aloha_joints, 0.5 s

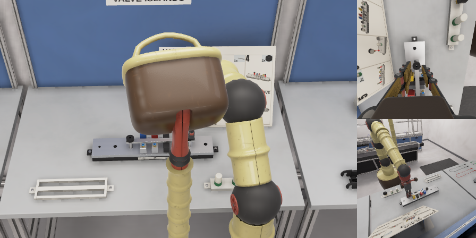R joints -9 4 28 92 0 57 102, 565 86 118, 0 0 -100, -100 6 0, 31. Torso joints 124. Base. Camera -616 262 1386, 69 -8 -72, -10 -99 1
[-0.158, 0.066, 0.480, 1.600, 0.003, 0.988, 1.789, 0.24, 0.124, 0.000, 0.000, 0.000]

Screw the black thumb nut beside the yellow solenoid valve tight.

[-0.157, 0.067, 0.474, 1.595, 0.003, 1.002, 0.584, 0.24, 0.124, 0.000, 0.000, 0.000]
